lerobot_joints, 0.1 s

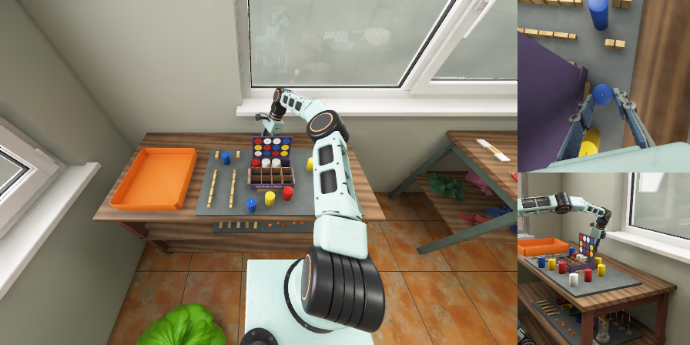R joints 14 79 51 42 -34 76 -99, 682 110 87, -12 29 -95, 92 39 0, 43. Torso joints 345. Base. Head 0 52. Camera -5 135 735, 62 0 -78, 0 -100 0
{"j1.pos": 13.5, "j2.pos": 79.2, "j3.pos": 51.3, "j4.pos": 41.8, "j5.pos": -34.1, "j6.pos": 76.4, "j7.pos": -98.7, "grip.pos": 31, "t1.pos": 345.3, "forward.pos": 0.0, "left.pos": 0.0, "turn_left.pos": 0.0, "pan.pos": 0.0, "tilt.pos": 51.6}

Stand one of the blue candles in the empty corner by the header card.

{"j1.pos": 13.9, "j2.pos": 77.3, "j3.pos": 51.5, "j4.pos": 42.6, "j5.pos": -33.6, "j6.pos": 77.3, "j7.pos": -98.3, "grip.pos": 28, "t1.pos": 345.3, "forward.pos": 0.0, "left.pos": 0.0, "turn_left.pos": 0.0, "pan.pos": 0.0, "tilt.pos": 51.6}
